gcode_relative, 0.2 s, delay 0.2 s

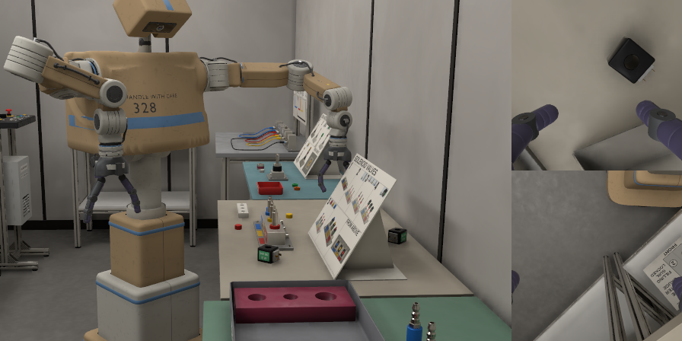R 298 -303 1018, 1 0 -100, 0 100 0, 126, tips 0 -74 146, 0 74 147. L 380 510 974, 0 -1 -100, 90 44 -1, 66, tips 0 42 146, 0 -41 147. Base. Camera 1664 -1132 1426, -70 69 -19, 70 71 1

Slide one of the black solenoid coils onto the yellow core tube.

T1 G91 G1 X0.3 Y0.2 Z0.0
T2 G91 G1 X8.0 Y11.2 Z-14.7 A-0.2 B0.0 C18.1 S65.8
